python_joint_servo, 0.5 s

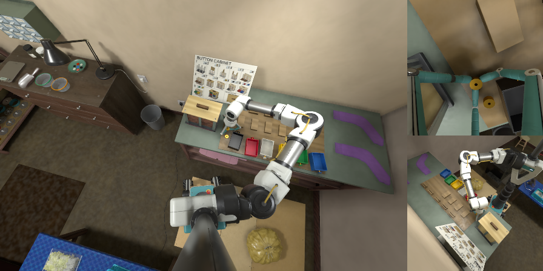R joints 101 50 -121 99 -89 64 33, 512 -222 -10, 0 0 -100, -97 -25 0, 20, tips 0 -14 165, 15 9 166, -15 9 166. Torso joints 329. Base. Camera 98 -13 1030, 35 -3 -94, -9 -100 0
arm.servo_j([1.770, 0.866, -2.119, 1.728, -1.559, 1.120, 0.583])
arm.gripper.move(0.020)
arm.move_thumb(0.000, -0.014, 0.165)
arm.move_index(0.015, 0.009, 0.166)
arm.move_middle(-0.015, 0.009, 0.166)
torso.move(0.329)
base.move(0.000, 0.000, 0.000)

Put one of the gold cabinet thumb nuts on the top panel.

arm.servo_j([1.854, 0.942, -2.086, 1.806, -1.525, 1.216, 0.250])
arm.gripper.move(0.005)
arm.move_thumb(0.000, -0.002, 0.158)
arm.move_index(-0.003, -0.002, 0.155)
arm.move_middle(0.002, -0.002, 0.156)
torso.move(0.332)
